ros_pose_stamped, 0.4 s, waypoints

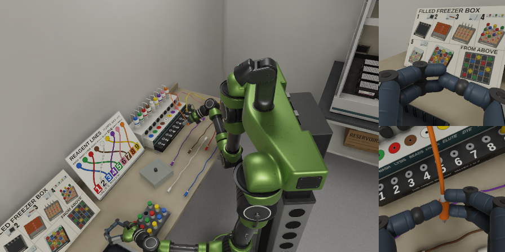R 330 -638 926, 50 -42 -76, -73 -68 -11, 3, tips 0 -8 124, 12 11 130, -12 13 132. L 689 91 953, 100 -9 -2, -9 -99 -7, 0, tips 0 5 128, 12 -4 131, -12 -4 131. Base. Camera 234 731 2121, 4 -75 -67, -100 1 -7
right_pose: {position: {x: 0.3303, y: -0.6378, z: 0.9263}, orientation: {x: 0.851, y: -0.393, z: 0.336, w: 0.089}}
right_gripper: {position: 0.0030}
right_thumb: {thumb_x: 0.0000, thumb_y: -0.0081, thumb_z: 0.1241}
right_index: {index_x: 0.0115, index_y: 0.0109, index_z: 0.1304}
right_middle: {middle_x: -0.0115, middle_y: 0.0132, middle_z: 0.1315}
left_pose: {position: {x: 0.6889, y: 0.0914, z: 0.9530}, orientation: {x: 0.711, y: -0.058, z: 0.701, w: 0.005}}
left_gripper: {position: 0.0000}
left_thumb: {thumb_x: 0.0000, thumb_y: 0.0047, thumb_z: 0.1280}
left_index: {index_x: 0.0115, index_y: -0.0035, index_z: 0.1307}
left_middle: {middle_x: -0.0115, middle_y: -0.0035, middle_z: 0.1306}
base: {forward: 0.0000, left: 0.0000, turn_left: 0.000}

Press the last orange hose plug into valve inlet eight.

right_pose: {position: {x: 0.3243, y: -0.6933, z: 0.9476}, orientation: {x: 0.725, y: -0.324, z: 0.565, w: 0.225}}
right_gripper: {position: 0.0000}
right_thumb: {thumb_x: 0.0000, thumb_y: 0.0088, thumb_z: 0.1128}
right_index: {index_x: 0.0115, index_y: -0.0067, index_z: 0.1184}
right_middle: {middle_x: -0.0115, middle_y: -0.0058, middle_z: 0.1193}
left_pose: {position: {x: 0.6890, y: 0.0913, z: 0.9529}, orientation: {x: 0.711, y: -0.058, z: 0.701, w: 0.005}}
left_thumb: {thumb_x: 0.0000, thumb_y: 0.0057, thumb_z: 0.1278}
left_index: {index_x: 0.0115, index_y: -0.0028, index_z: 0.1303}
left_middle: {middle_x: -0.0115, middle_y: -0.0029, middle_z: 0.1303}
base: {forward: 0.0000, left: -0.0001, turn_left: 0.000}
